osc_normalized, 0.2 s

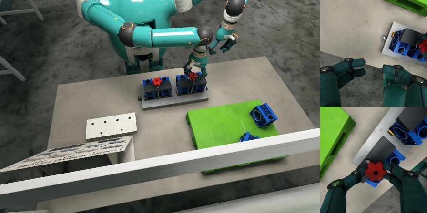R 391 237 165, 0 0 -100, -74 -68 0, 33, tips 0 -25 145, 12 25 146, -12 25 146. L 304 381 221, 0 0 -100, 26 -97 0, 33, tips 0 26 129, 12 -25 131, -12 -24 130. Base. Camera 916 -20 822, -50 7 -87, 17 99 -1

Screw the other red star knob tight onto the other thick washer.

[0.005, -0.005, -0.002, -0.002, 0.009, -0.278, 0.72, 0.000, 0.000, 0.000, 0.000, 0.000, 0.000, 0.000, 0.000, 0.000, 0.000, 0.000, 0.000, 0.000, 0.000, 0.000, 0.48, 0.000, 0.000, 0.000, 0.000, 0.000, 0.000, 0.000, 0.000, 0.000, 0.000, 0.000, 0.000]
